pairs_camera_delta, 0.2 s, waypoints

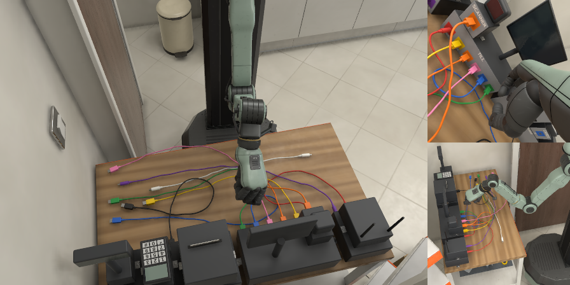R 87 156 1082, -33 65 69, 33 76 -55, 7, tips 23 38 128, 24 75 131, 8 52 90, -13 48 80. Base. Camera 1108, -2 -55 -84

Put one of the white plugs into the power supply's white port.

position x=-15 y=-2 z=+3 rotation rx=+1.0 ry=+6.8 rz=+5.7 thumb thumb_x=+0 thumb_y=+0 thumb_z=+0 index index_x=+0 index_y=+0 index_z=+0 middle middle_x=+0 middle_y=+0 middle_z=+0 ring ring_x=+0 ring_y=+0 ring_z=+0 | base forward=+0 left=+0 turn_left=+0.0
